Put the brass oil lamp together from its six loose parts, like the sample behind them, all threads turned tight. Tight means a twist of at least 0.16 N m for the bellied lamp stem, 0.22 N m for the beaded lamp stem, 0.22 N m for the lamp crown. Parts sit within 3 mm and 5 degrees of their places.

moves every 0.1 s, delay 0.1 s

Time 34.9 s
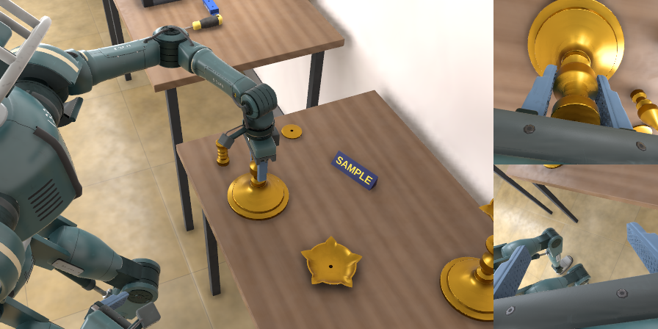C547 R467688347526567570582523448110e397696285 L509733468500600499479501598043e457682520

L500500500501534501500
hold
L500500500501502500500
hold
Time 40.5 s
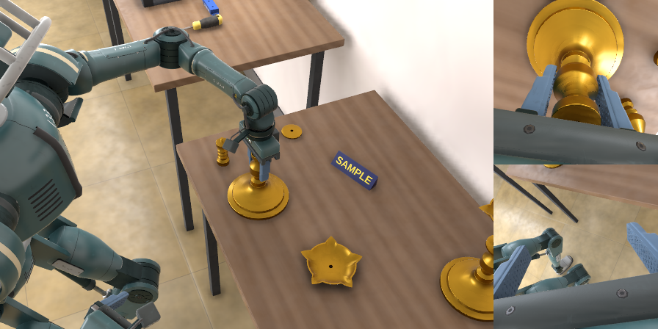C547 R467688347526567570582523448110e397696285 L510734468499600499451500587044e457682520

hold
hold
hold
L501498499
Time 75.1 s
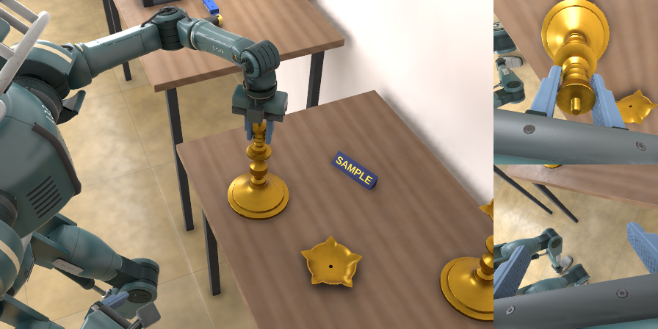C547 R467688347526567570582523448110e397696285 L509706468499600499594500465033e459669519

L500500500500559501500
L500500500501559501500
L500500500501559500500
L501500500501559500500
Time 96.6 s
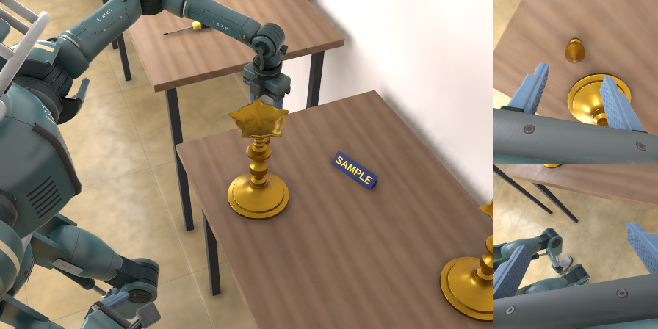C547 R467688347526567570582523448110e397696285 L514722505500600501577500436060e446652530

L500513500e501511502
L500505500
hold
hold
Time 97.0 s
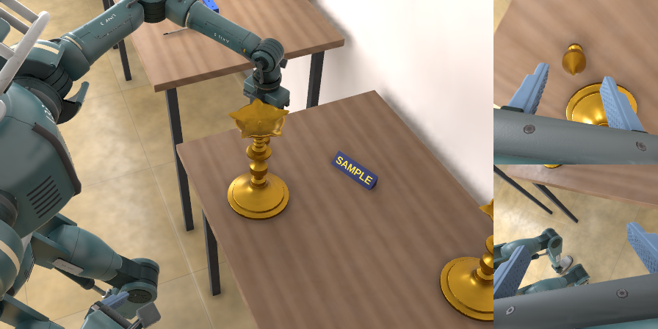C547 R467688347526567570582523448110e397696285 L514730505500600501577500436060e447656530

hold
L499505500
L498512500499501500496
L498522499
L498528499500500500492
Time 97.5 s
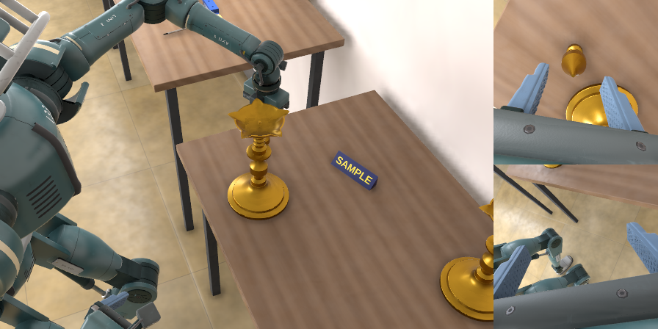C547 R467688347526567570582523448110e397696285 L514732505500600500576500436057e447657530

L499530499
L499528500
L499520500
L500511500
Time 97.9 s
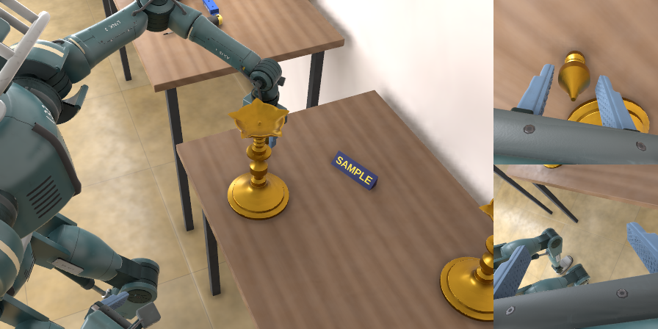C547 R467688347526567570582523448110e397696285 L514745505500600500577500436049e449662529

L500505500
L500501500500500500497
hold
hold
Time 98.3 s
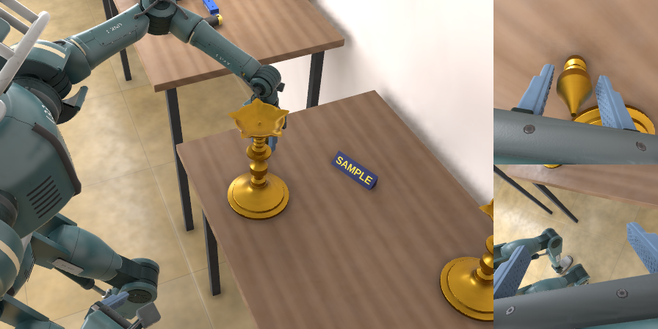C547 R467688347526567570582523448110e397696285 L514748505500600500577500436049e450664529

L500500500500500500460
L500500500500500500460
L500500500500500500463
hold
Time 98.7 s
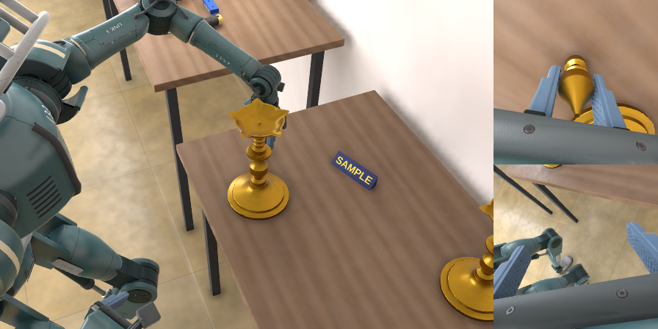C547 R467688347526567570582523448110e397696285 L514748505500600500577500436034e450664529

hold
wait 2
L500493500500499500500
L500484500500498500500
L501470500500494500500
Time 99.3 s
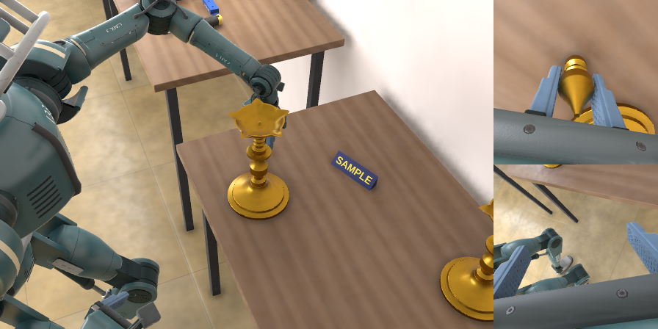C547 R467688347526567570582523448110e397696285 L513747505500600500577500436034e449663529

L501459499500489500500
L501448498500485500500e493477502
L500441498500482500500
L500438496501481500500
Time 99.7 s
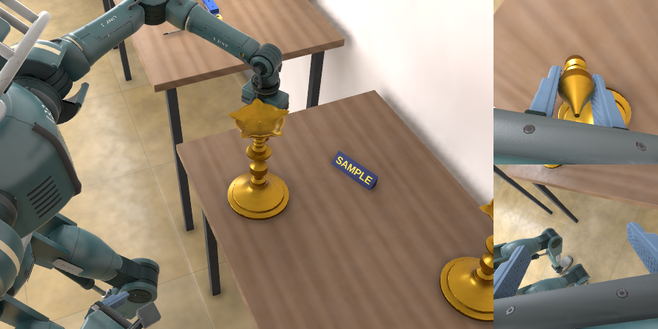C547 R467688347526567570582523448110e397696285 L514730505500600500586500448034e447656531

L499438494501481500500
L499439491500482499500
L499440488500482499500e499475491
L499442484501482500500e502474486
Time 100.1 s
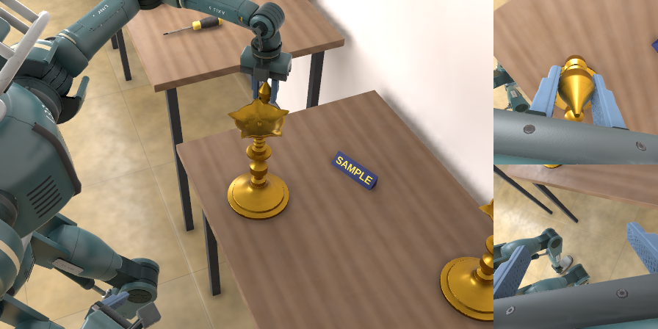C547 R467688347526567570582523448110e397696285 L513703502500600500597500475034e444646530

L499444479501481500500e503474483
L498449470500481499500e505475480
L496457460500482499500e507476477
L494473451500482500500e509480475
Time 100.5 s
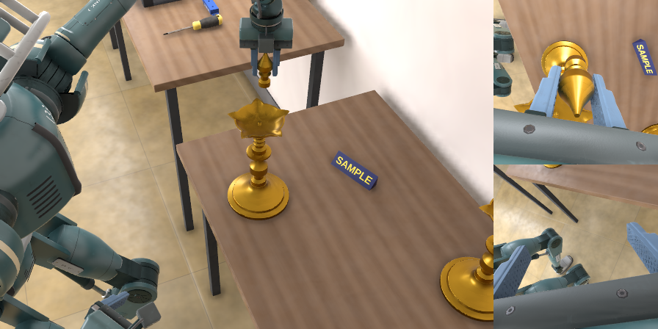C547 R467688347526567570582523448110e397696285 L512678492500600500600500503034e445635523

L494490448500482500500e510485476
L496511458500484499500
L497526472499487499500
L498526487499491500500
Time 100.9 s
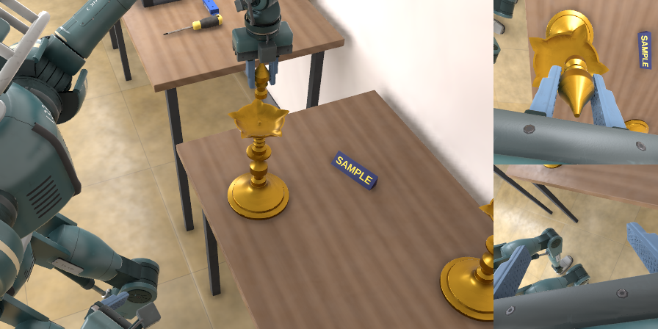C547 R467688347526567570582523448110e397696285 L510673471500600501596500529034e450628513

L499518496499494500500
L500509499
L500503500500499500500
hold
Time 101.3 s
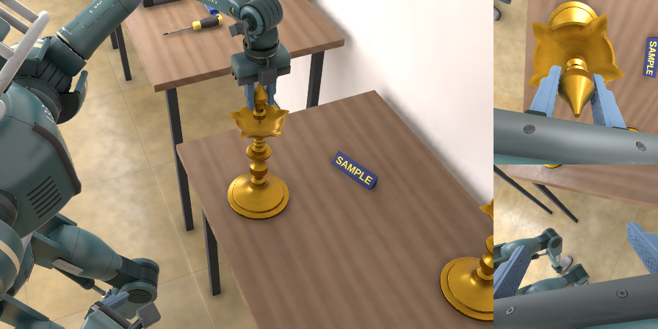C547 R467688347526567570582523448110e397696285 L509681467500600500592500538034e451631513

hold
hold
L500501500
L500503499
L500505499499500500500
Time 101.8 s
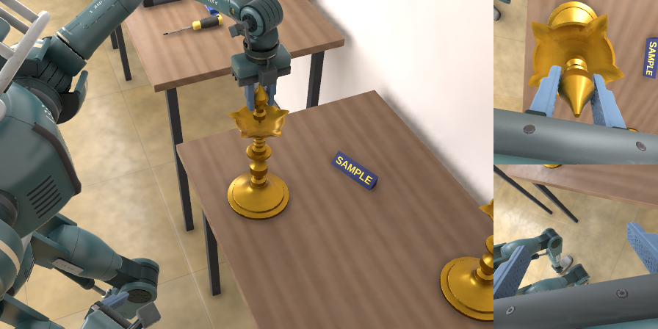C547 R467688347526567570582523448110e397696285 L510682467500600500592500539034e451631513

L500505498
L500504499
L500503500
L500502500
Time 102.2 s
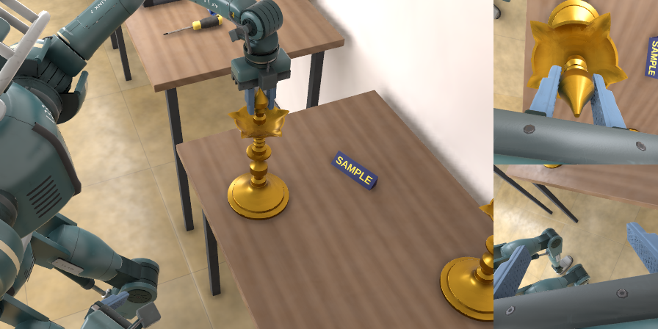C547 R467688347526567570582523448110e397696285 L510684467500600499592500539034e452632513

L500502500
L500502500
L500502500
L500501500
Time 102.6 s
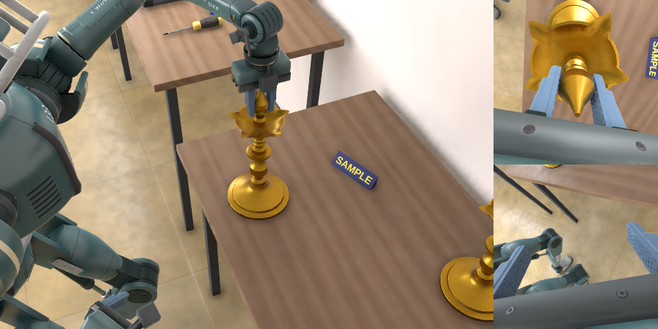C547 R467688347526567570582523448110e397696285 L510685467500600499592500539034e452632514

hold
hold
L500501500500525500500
L499501500500549501500
L499501500500557501500
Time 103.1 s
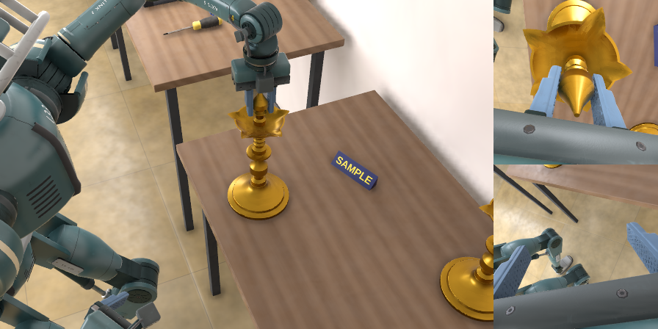C547 R467688347526567570582523448110e397696285 L510685467500600499599500514034e452633514

L499501500500557502500e501507503
L499501501500557502500
L499501501500558502500
L499501501501558502500
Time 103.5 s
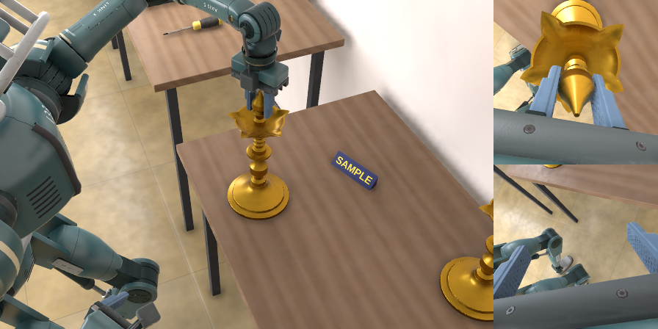C547 R467688347526567570582523448110e397696285 L509685467501600498574498433034e453637516

L500501501501558502500
L500501501501558502500e503505500
L500500501501558501500
L501500501501558500500
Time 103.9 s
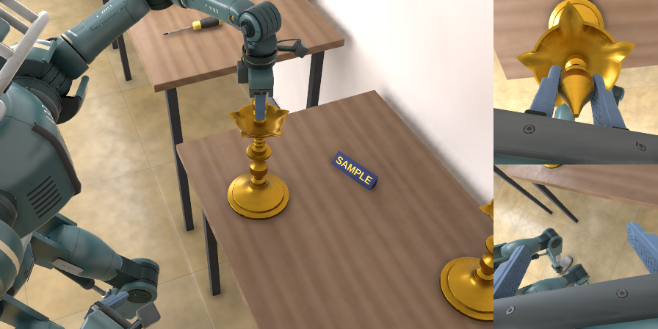C547 R467688347526567570582523448110e397696285 L509686467500600498496498400034e454640517

L501500501501558500500
L501500501501558500500
L501500501501558500500e502503499
L502500500501558500500
